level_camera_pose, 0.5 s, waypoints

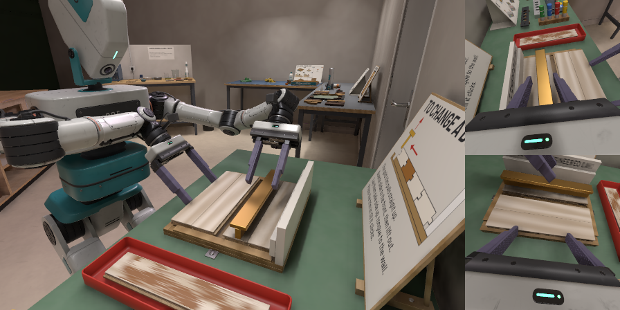R -95 346 643, 65 70 -30, -42 0 -91, 127. L 71 288 567, -32 64 -69, -91 0 42, 56. Base. Camera 368, 0 36 93, 100 1 0
R476587411565570470458500409127 L518572392468564431409500542056 B500500500

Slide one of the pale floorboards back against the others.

R481587408565569470458500409127
